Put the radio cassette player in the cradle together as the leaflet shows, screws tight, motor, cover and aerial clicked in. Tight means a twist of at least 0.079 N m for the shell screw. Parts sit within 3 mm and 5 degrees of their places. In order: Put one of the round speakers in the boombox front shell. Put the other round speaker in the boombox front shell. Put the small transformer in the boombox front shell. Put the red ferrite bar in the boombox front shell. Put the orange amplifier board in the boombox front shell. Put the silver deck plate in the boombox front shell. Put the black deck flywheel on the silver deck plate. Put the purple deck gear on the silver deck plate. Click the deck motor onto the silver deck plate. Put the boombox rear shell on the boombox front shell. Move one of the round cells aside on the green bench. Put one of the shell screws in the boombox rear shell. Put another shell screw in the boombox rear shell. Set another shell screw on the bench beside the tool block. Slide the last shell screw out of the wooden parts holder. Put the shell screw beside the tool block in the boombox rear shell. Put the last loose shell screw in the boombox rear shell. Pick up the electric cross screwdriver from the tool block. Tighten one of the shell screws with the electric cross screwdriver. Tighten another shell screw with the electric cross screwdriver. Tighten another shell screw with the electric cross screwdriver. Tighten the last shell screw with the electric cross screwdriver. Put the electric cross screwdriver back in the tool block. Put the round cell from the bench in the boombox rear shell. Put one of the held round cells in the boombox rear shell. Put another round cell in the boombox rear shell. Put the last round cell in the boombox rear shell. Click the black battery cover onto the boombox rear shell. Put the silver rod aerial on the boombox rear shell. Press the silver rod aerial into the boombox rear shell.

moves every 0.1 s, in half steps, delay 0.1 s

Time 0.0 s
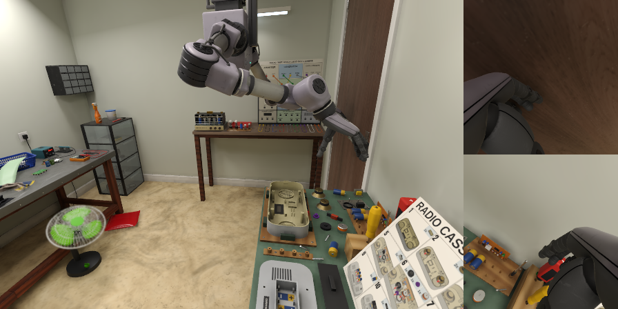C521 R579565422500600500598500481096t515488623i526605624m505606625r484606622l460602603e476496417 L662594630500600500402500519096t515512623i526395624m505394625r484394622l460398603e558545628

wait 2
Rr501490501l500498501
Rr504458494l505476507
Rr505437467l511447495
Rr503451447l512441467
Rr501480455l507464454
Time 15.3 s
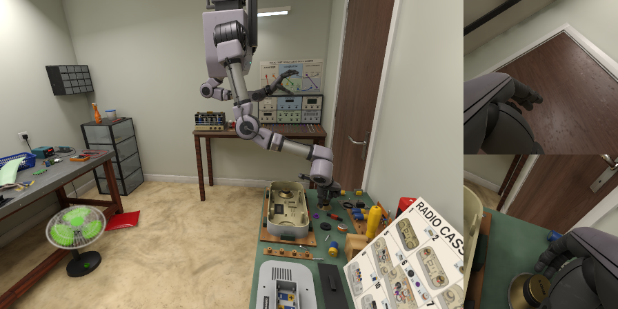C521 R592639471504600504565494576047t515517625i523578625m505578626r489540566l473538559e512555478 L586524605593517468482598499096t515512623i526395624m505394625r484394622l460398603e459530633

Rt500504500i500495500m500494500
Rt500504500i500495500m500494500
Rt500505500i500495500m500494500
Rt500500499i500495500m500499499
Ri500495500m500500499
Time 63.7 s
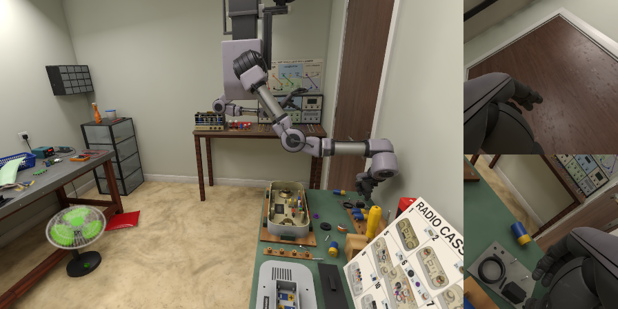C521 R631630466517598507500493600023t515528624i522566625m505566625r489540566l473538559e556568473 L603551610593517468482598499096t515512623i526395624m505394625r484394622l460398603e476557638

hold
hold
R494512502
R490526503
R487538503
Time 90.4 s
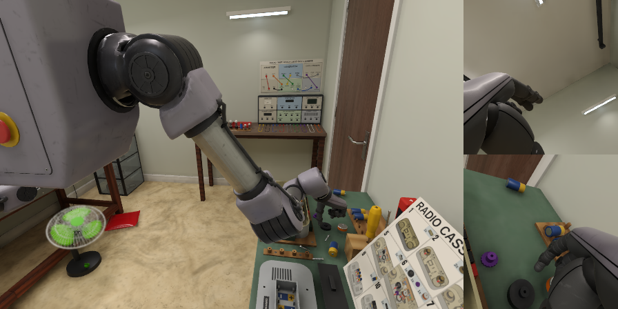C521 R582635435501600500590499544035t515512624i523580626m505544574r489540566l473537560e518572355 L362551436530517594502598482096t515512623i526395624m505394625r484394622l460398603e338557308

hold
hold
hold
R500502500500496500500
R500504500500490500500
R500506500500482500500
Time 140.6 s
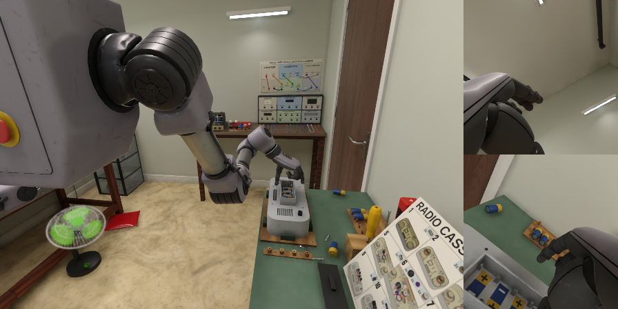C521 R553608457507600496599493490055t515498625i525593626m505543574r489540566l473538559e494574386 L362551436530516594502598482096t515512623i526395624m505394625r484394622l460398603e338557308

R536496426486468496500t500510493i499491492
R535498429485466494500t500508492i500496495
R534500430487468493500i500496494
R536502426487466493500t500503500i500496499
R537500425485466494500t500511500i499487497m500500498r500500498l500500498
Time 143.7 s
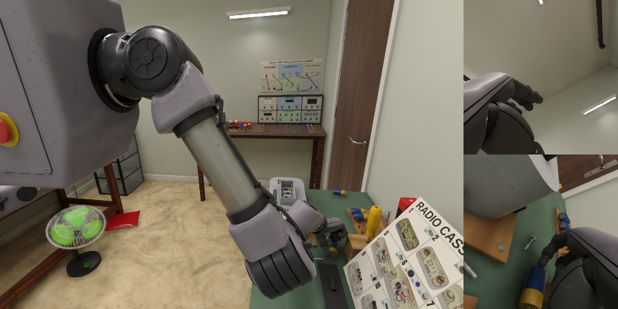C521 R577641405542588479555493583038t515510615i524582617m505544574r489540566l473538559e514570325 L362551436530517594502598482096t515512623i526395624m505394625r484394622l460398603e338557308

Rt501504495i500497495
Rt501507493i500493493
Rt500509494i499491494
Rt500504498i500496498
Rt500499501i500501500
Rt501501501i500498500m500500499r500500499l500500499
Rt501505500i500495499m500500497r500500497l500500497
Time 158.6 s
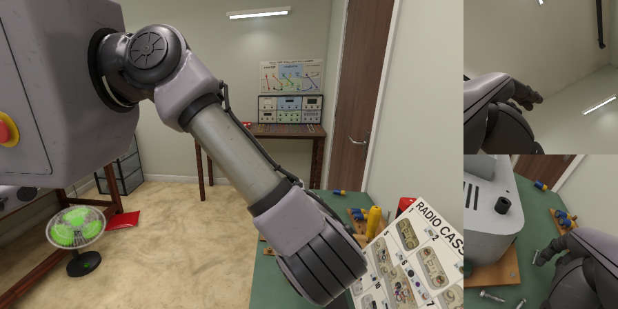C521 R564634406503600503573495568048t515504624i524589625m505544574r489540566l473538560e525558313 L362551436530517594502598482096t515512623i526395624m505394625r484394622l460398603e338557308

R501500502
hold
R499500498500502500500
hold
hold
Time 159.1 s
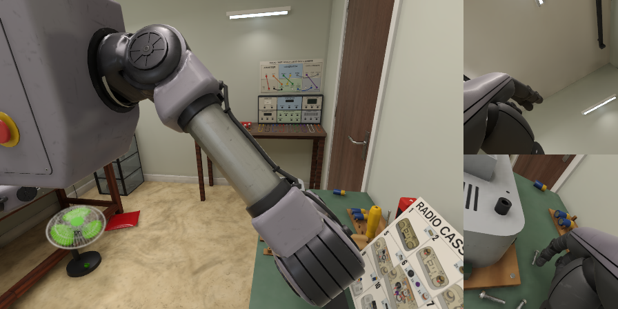C521 R564634406503600503573495568048t515504624i524589625m505544574r489540566l473538560e524558313 L362551436530517594502598482096t515512623i526395624m505394625r484394622l460398603e338557308

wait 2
R502488499500498500500
R503476498500496500500
R503476498494486499500
R503484498488474502500
R503486500487466503500
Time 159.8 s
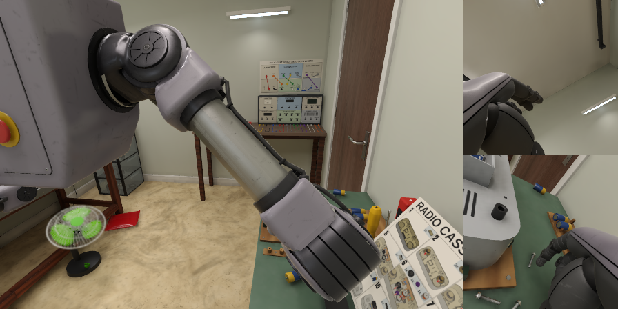C521 R565631405504600502570496571048t515504624i524589625m505544574r489540566l473538560e528554312 L362551436530517594502598482096t515512623i526395624m505394625r484394622l460398603e338557308

R504484499487464503500
R503482498487464503500
R503480498487464503500
R505482496486464501500
R506482498484464502500
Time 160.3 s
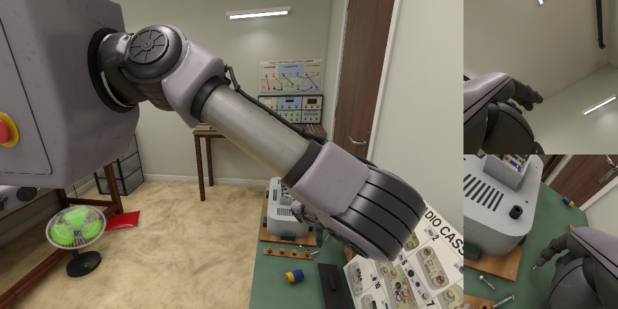C521 R565627404503600491544507589048t515504624i524589625m505544574r489540566l473538560e540540315 L362551436530517594501598482096t515512623i526395624m505394625r484394622l460398603e338557308

R503484498485464504500
R503486498487464503500
R505486493487466503500
R508486491484466502500
R514492489486464501500
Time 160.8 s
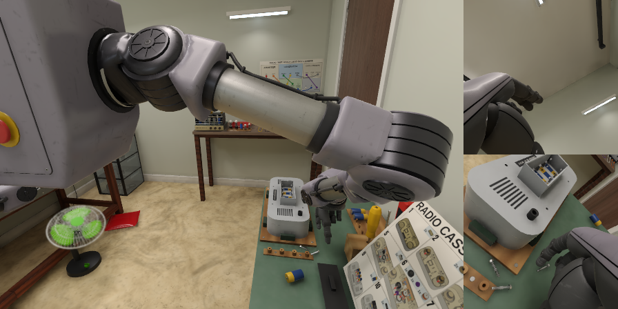C521 R567622402506597478509521597048t515504624i524589625m505544574r489540566l473538560e552522324 L362551436530517594501598482096t515512623i526395624m505394625r484394622l460398603e338557308

R513504487486464501500
R508510488487466503500
R504512489485464504500
R505514491484464502500
R505516493486466501500
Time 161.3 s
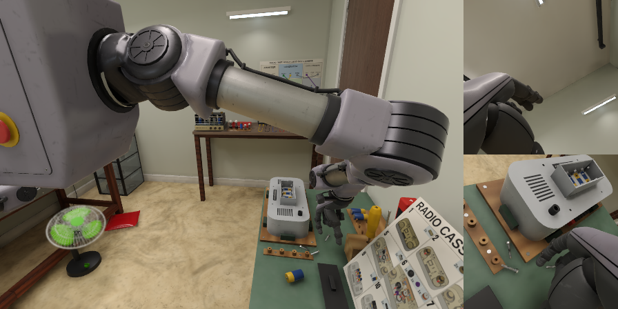C521 R569623399512595470481532593048t515504624i524589625m505544574r489540566l473538560e551526326 L362551436530517594502598482096t515512623i526395624m505394625r484394622l460398603e338557308

R503516495488470502500
R502512496491476502500
R502508496494484502500
R503504498496490501500
R502502499
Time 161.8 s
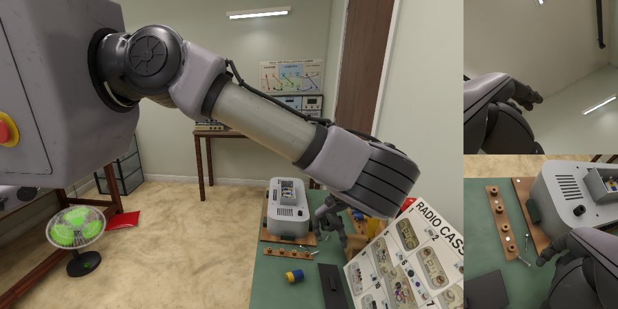C521 R570626398518592465459540582048t515504624i524589625m505544574r489540566l473538560e546538328 L362551436530517594502598482096t515512623i526395624m505394625r484394622l460398603e338557308

hold
hold
R498488501
R497478505502502499500
R496480508504510499500
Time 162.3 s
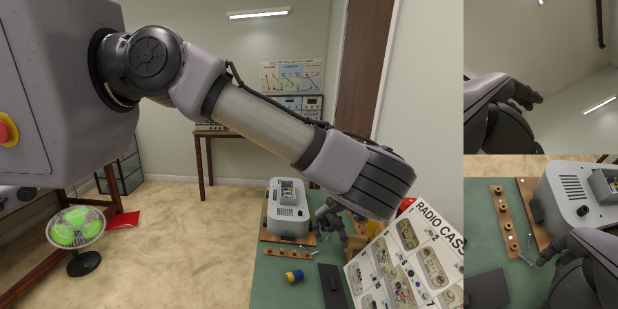C521 R570625398519591464457541581048t515504624i524589625m505544574r489540566l473538560e547536328 L362551436530517594501598482096t515512623i526395624m505394625r484394622l460398603e338557308

R493492508510522500500
R495498507514530499500
R497498505514532499500
R497498505516534500500
R497500505517534499500
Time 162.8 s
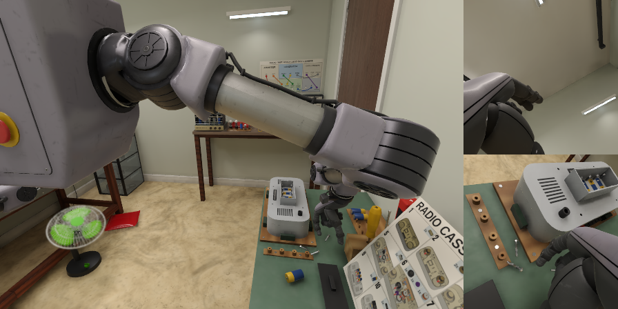C521 R569623400513594469475533591048t515504624i524589625m505544574r489540566l473538560e550528326 L362551436530517594502598482096t515512623i526395624m505394625r484394622l460398603e338557308

R497500505516534498500
R494500505516534500500
R492500506516534500500
R493500508516534500500
R492502506517534499500
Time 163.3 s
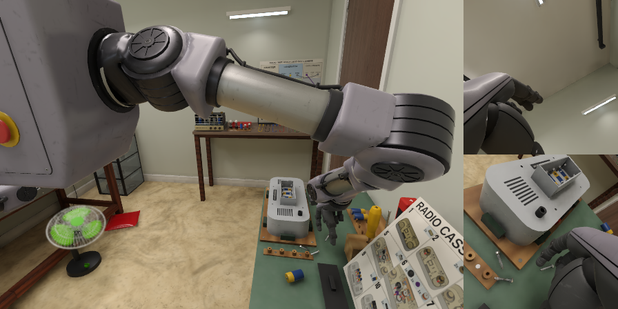C521 R568623402506598480505520598048t515504624i524589625m505544574r489540566l473538560e552522323 L362551436530517594502598482096t515512623i526395624m505394625r484394622l460398603e338557308

R494502505517534499500
R494502505517534499500
R495502507514534499500
R494504505514534499500
R495504504517534499500
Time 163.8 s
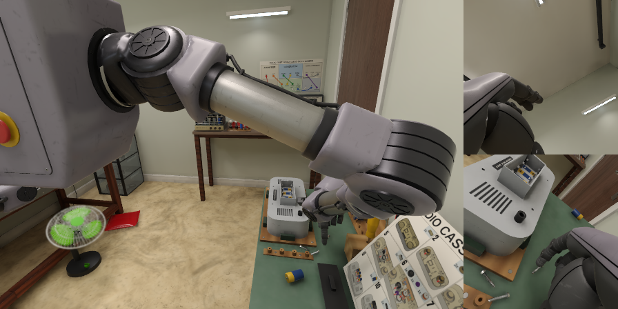C521 R566624404502600494538505593048t515504624i524589625m505544574r489540566l473538560e545532315 L362551436530517594502598482096t515512623i526395624m505394625r484394622l460398603e338557308

R494508505516532500500
R495516507513528500500
R495534507507516499500
R495550507
R494544505
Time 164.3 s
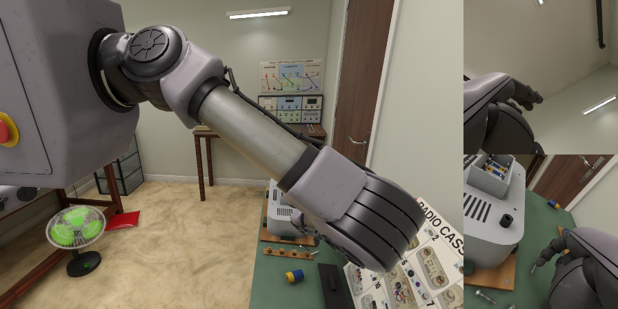C521 R564629406502600504557495582048t515504624i524589625m505544574r489540566l473538560e532549312 L362551436530517594502598482096t515512623i526395624m505394625r484394622l460398603e338557308

R497530502
R502512499
hold
R500500500
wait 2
R506504508
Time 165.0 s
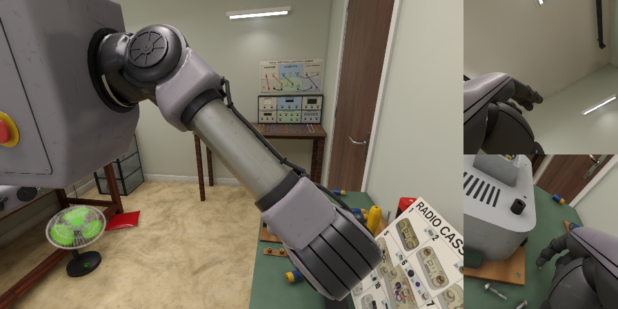C521 R564634406503600504557495582048t515504624i524589625m505544574r489540566l473538560e528554313 L362551436530517594502598482096t515512623i526395624m505394625r484394622l460398603e338557308

R511508517
R516512526
R518514529502500499500
R513514523
R507514512
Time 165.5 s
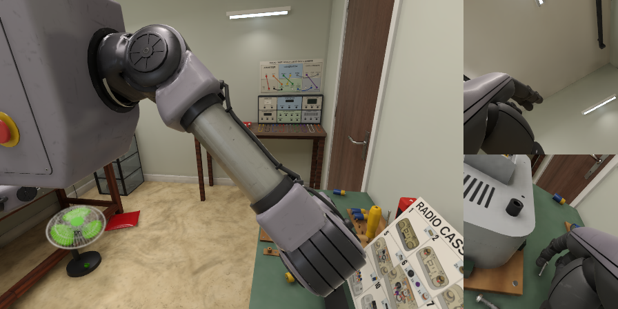C521 R567637411503600504557495582048t515504624i524589625m505544574r489540566l473538560e526559318 L362551436530517594502598482096t515512623i526395624m505394625r484394622l460398603e338557308

R502514503
R501514502
R501514502
R500512500
hold
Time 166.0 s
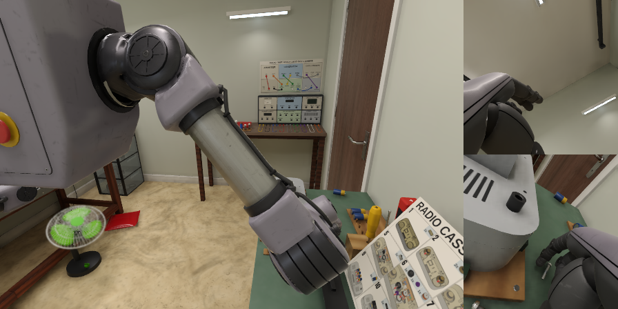C521 R568640413503600505557495582050t514501624i524589625m505544574r489540566l473538560e523563321 L362551436530516594502598482096t515512623i526395624m505394625r484394622l460398603e338557308

hold
hold
R498506497t501503501
R498502497
R499502498t501503501
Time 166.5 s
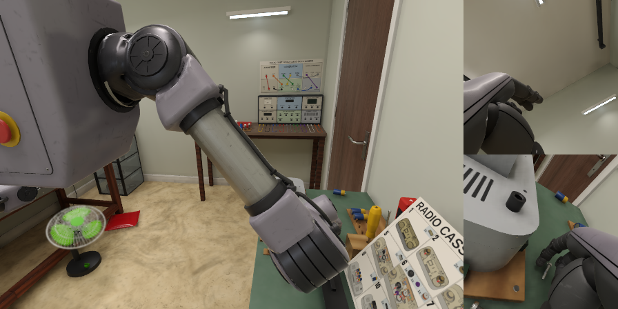C521 R568640413502600504557496582049t514502624i524589625m505544574r489540566l473538560e524562321 L362551436530516594502598482096t515512623i526395624m505394625r484394622l460398603e338557308

R501504502t501503500
R501508502
R500510500
R499510496
hold
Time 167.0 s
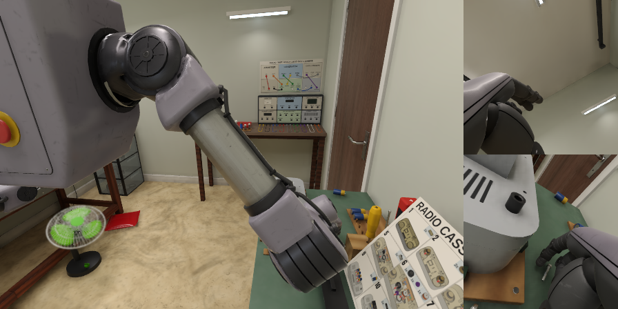C521 R568640414503600504557495582047t515505624i524589625m505544574r489540566l473538560e523563322 L362551436530516594502598482096t515512623i526395624m505394625r484394622l460398603e338557308

hold
R499510496t500499500
hold
R502510499t500498500
R505510503
R512510511
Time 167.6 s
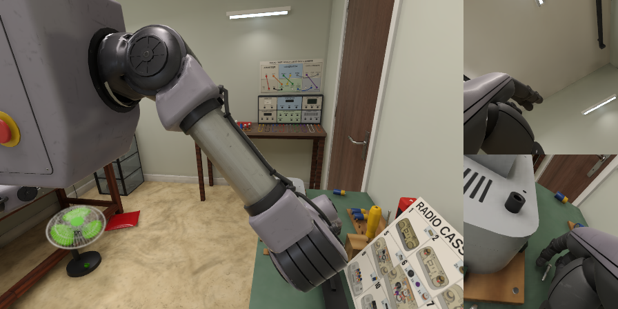C521 R569640414502600504557495582047t516504624i524589625m505544574r489540566l473538560e523563322 L362551436530516594502598482096t515512623i526395624m505394625r484394622l460398603e338557308

R515508516t499501501
R519508521t498504501
R519508521t498506501
R516506518t499509501
R512500516t500502500
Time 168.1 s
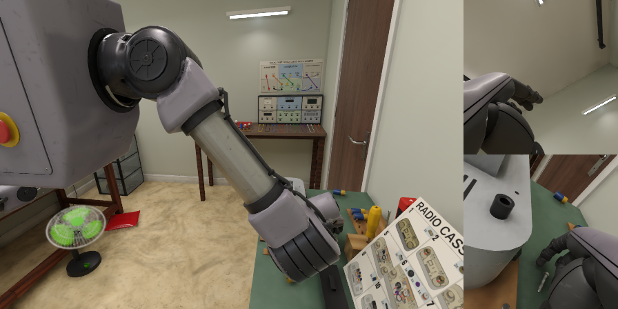C521 R573641418502600504557496582050t514502625i524589625m505544574r489540566l473538560e523565328 L362551436530517594502598482096t515512623i526395624m505394625r484394622l460398603e338557308

hold
hold
Rt501499500
R500500500
hold
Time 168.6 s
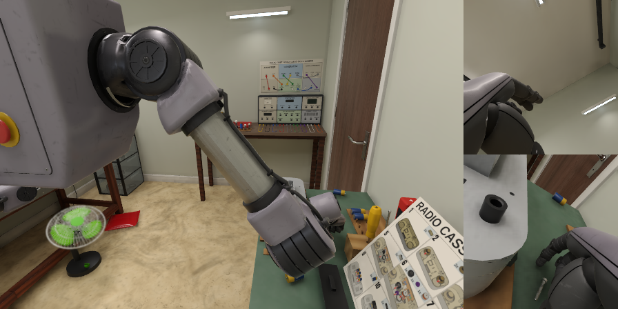C521 R574641420503600505557494582048t515503625i524589625m505544574r489540566l473538560e523566330 L362551436530517594502598482096t515512623i526395624m505394625r484394622l460398603e338557308

R500494500
R500486500i500498498
R500482497t500503495i500495493
R499484496498496501500t500507490i500492489
R495492491497490505500t500509486i500491487
R494496489495484507500t500510488i499491491
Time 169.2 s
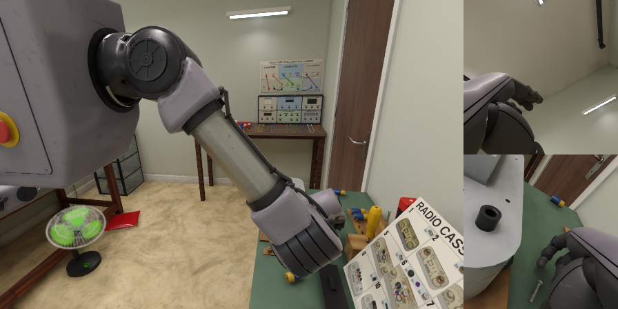C521 R574638420503600504556495582040t515508620i524582618m505544574r489540566l473538560e525564329 L362551436530517594502598482096t515512623i526395624m505394625r484394622l460398603e338557308

R494498487496478508500t500510493i499491496
R492498483495476509500t500510497i499491499
R491498482495476509500t500510500i499490500
R491498482495476509500t500511500i500495500
R492498483496478511500i500495500
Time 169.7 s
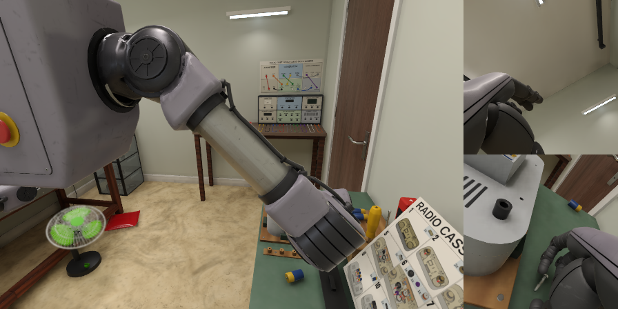C521 R572638415495600499538503592014t515525608i523566610m505544574r489540566l473538560e533556326 L362551436530517594502598482096t515512623i526395624m505394625r484394622l460398603e338557308

R494498487495480509500t500495499i500499499l500500499
R495498491497484505500t500496499i499495498m500500498r500500498l500500498
R494498492498488504500t500497500i500498500m500499500r500500501l500500499
R495500494498492504500t500502501i500499501m500500501r500500501l500500501
R499500496498496504500t500504500m500500501l500500501
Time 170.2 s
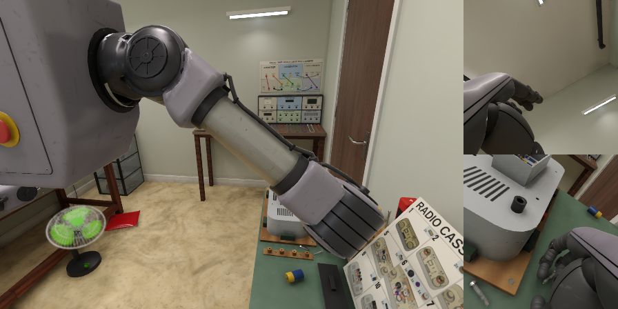C521 R570637412489599495523508597011t515526608i522561609m505543574r489540565l473538559e537551326 L362551436530517594501598482096t515512623i526395624m505394625r484394622l460398603e338557308

Rt500501500
Rt500503499i500497499m500500499r500500499l500500499
Rt500501500i500501500m500500499r500500501l500499500
Ri500499500m500500501r500500501l500500501
Rt500502501i500501501m500500501
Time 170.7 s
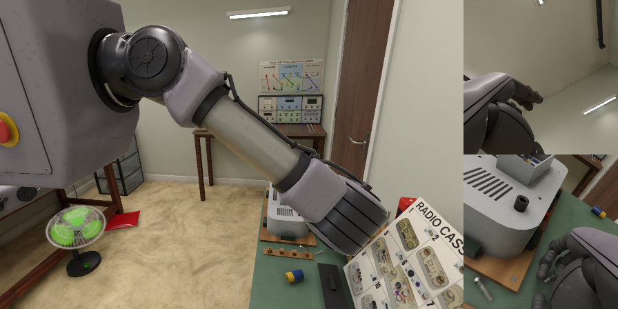C521 R570637412488599494522508597008t516530608i522561609m505543574r489540566l473537559e537551326 L362551436530517594502598482096t515512623i526395624m505394625r484394622l460398603e338557308

hold
Rt500501500i500501500r500500499
Rl500500499
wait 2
R499506496500504497500
R496510488502508493500
R491518479504514489500
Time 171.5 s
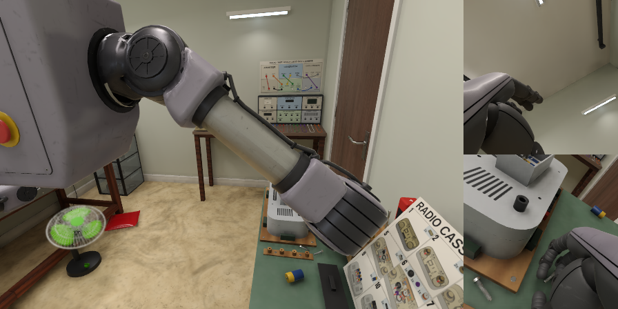C521 R570638411489599495524508597007t516531608i522562609m505543575r489540566l473538559e536552325 L362551436530516594502598482096t515512623i526395624m505394625r484394622l460398603e338557308

R488522472506520488500
R487524474506520488500
R489520480504516489500t500498500i500502500
R493518485503512490500
R496518488i500502500
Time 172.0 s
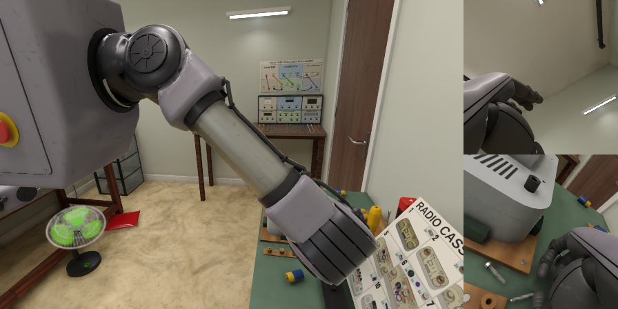C521 R567643406498600499538502592007t516531608i522562609m505543575r489540566l473538559e529556318 L362551436530517594502598482096t515512623i526395624m505394625r484394622l460398603e338557308

R498518494502502499500
R500516500
hold
hold
Rt500502500i500499500
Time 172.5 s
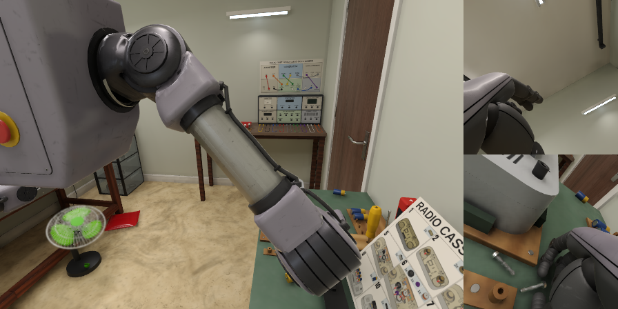C521 R567646405500600500541500591009t516529608i522564609m505543575r489540566l473538559e526559318 L362551436530517594502598482096t515512623i526395624m505394625r484394622l460398603e338557308

Rt500505500i500495500
hold
R500502500i500496500
Rt500502500i500496500
Ri500496501
Rt500502501i500496501
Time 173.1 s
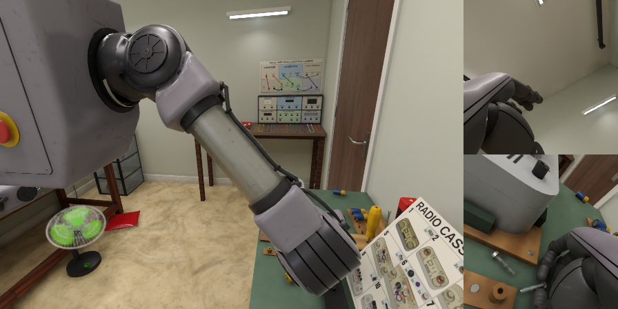C521 R567647405500600500541500591000t516535608i522557609m505543575r489540566l473538559e526559318 L362551436530517594502598482096t515512623i526395624m505394625r484394622l460398603e338557308

Rt500503501i500496501
Rt500504500i500495500
Rt500504500
Rt500499500i500499500
Rt500502499i500498498m500500498r500500499l500500499
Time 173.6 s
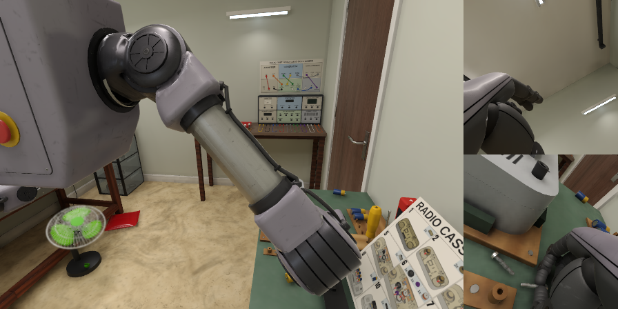C521 R567646405500600500541500591000t516538608i521552610m505543575r489540566l473538559e526559318 L362551436530517594502598482096t515512623i526395624m505394625r484394622l460398603e338557308

Rt501503498i500497497m500500497r500500497l500500497
Ri500496498m500500497
Rm500500497r500500497l500500498
Rm500500497r500500497l500500498
Ri500497499m500500497l500500498
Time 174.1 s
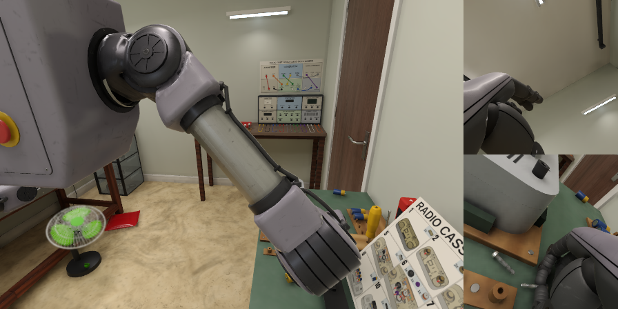C521 R567647405500600500541500591000t516538607i521551609m505544570r489540562l473538556e525559318 L362551436530517594502598482096t515512623i526395624m505394625r484394622l460398603e338557308

Rm500500497r500500497l500500498
hold
Rm500500497r500501498l500501498
hold
hold
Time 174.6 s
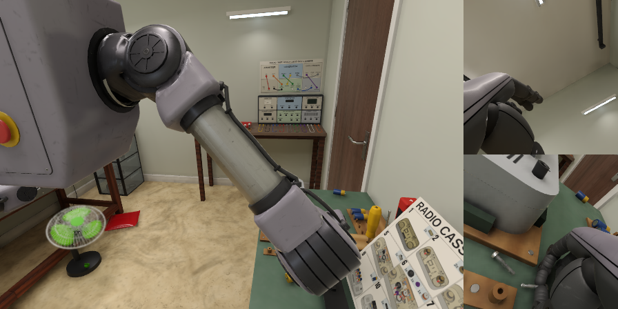C521 R567647405500600500541500591000t516538608i521551609m505544566r488541558l473538553e525559318 L362551436530517594502598482096t515512623i526395624m505394625r484394622l460398603e338557308

R499496498m500501499r500501499l500501499
R499488498
R500482500
R500480503499500498500t501504499
R497482505499500496500
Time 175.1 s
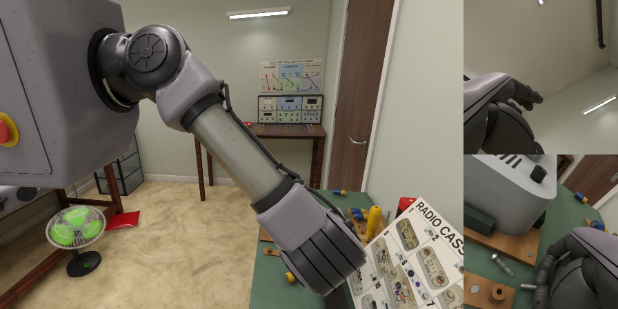C521 R567644404500600500541500591000t516538608i521550609m505545564r488542557l472539552e527557317 L362551436530517594502598482096t515512623i526395624m505394625r484394622l460398603e338557308

R493478508500500490500
R487462513499498480500
R481442521499496470500i500496498
R474432526497496464500
R474430528499496463500
